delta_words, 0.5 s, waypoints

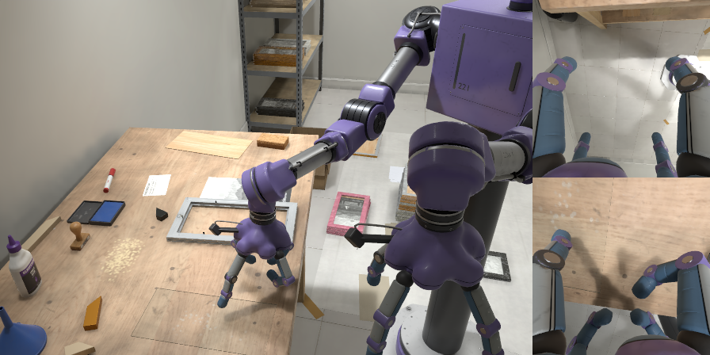R -42 819 827, -6 100 -5, 73 8 68, 134, tips 0 -119 176, 35 0 132, 0 34 132, -34 0 132. L 224 564 482, 5 100 -4, -56 6 83, 195, tips 0 110 179, 110 0 179, 0 -110 179, -110 0 179. Camera 855, -2 54 84, 100 4 0

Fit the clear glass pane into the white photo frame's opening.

R down 29 tipaway 0 open 1t500501500i500500500m500500501r500500500 L right 0
